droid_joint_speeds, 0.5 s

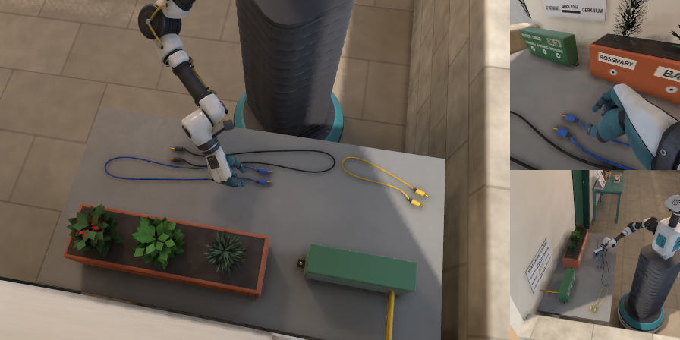R joints -23 52 99 51 -23 48, 401 -437 859, 28 50 -82, 87 -49 0, 14, tips 15 26 124, 15 67 125, 7 44 74, -10 40 66, -21 39 59. Torso joints 429. Base. Camera 828 -577 2075, -33 14 -93, 49 87 -4

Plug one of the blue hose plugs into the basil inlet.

[0.23, -0.36, -0.06, -0.18, -0.23, -0.16, 0.85, 0.000, 0.000, 0.000, 0.000, 0.000, 0.000, 0.000, 0.000, 0.000, 0.000, 0.000, 0.000, 0.000, 0.000, 0.000, 0.000, 0.000, 0.000, 0.000]
